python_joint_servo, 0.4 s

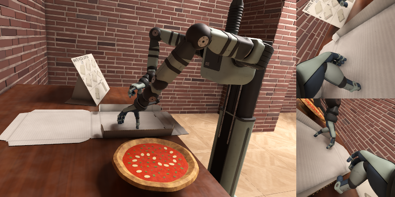R joints 108 30 3 115 -51 30 -84, 491 -152 877, 36 25 -90, 74 51 43, 31, tips 13 9 91, 13 69 91, 5 36 62, -9 33 56. L joints 104 4 22 87 -5 9 -49, 543 37 814, 3 0 -100, -70 71 -2, 74, tips 12 4 104, 18 -83 105, 4 -82 105, -10 -84 102. Torso joints 758. Base. Camera 745 879 1207, -30 -91 -29, -95 29 10
right.servo_j([1.892, 0.521, 0.052, 2.010, -0.897, 0.528, -1.465])
right.gripper.move(0.031)
right.move_thumb(0.013, 0.009, 0.091)
right.move_index(0.013, 0.069, 0.091)
right.move_middle(0.005, 0.036, 0.062)
right.move_ring(-0.009, 0.033, 0.056)
left.servo_j([1.818, 0.078, 0.376, 1.521, -0.096, 0.156, -0.862])
left.gripper.move(0.074)
left.move_thumb(0.012, 0.004, 0.104)
left.move_index(0.018, -0.083, 0.105)
left.move_middle(0.004, -0.082, 0.105)
left.move_ring(-0.010, -0.084, 0.102)
torso.move(0.758)
base.move(0.000, 0.000, 0.000)

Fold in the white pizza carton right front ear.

right.servo_j([1.857, 0.661, -0.104, 2.227, -1.106, 0.376, -1.863])
right.gripper.move(0.032)
right.move_thumb(0.013, 0.008, 0.091)
right.move_index(0.012, 0.070, 0.091)
right.move_middle(0.005, 0.036, 0.063)
right.move_ring(-0.009, 0.033, 0.055)
left.servo_j([1.798, 0.070, 0.374, 1.498, -0.086, 0.139, -0.857])
left.gripper.move(0.079)
left.move_thumb(0.013, 0.004, 0.104)
left.move_middle(0.002, -0.093, 0.104)
left.move_ring(-0.011, -0.083, 0.102)
